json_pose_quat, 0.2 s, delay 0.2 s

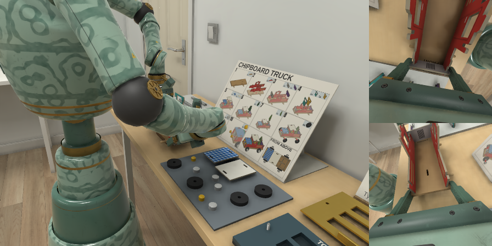R 328 -86 39, -13 78 -61, 99 16 0, 91. L 294 124 71, 2 -2 -100, -99 -17 -1, 91. Base. Camera 79 -873 450, 28 88 -39, 95 -31 0
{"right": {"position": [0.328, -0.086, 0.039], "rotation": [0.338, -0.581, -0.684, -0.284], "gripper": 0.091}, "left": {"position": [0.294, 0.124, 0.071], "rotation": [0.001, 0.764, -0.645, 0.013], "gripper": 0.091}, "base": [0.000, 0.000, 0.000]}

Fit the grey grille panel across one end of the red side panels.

{"right": {"position": [0.328, -0.086, 0.038], "rotation": [0.337, -0.582, -0.683, -0.286], "gripper": 0.081}, "left": {"position": [0.294, 0.125, 0.063], "rotation": [0.003, 0.764, -0.645, 0.009], "gripper": 0.081}}
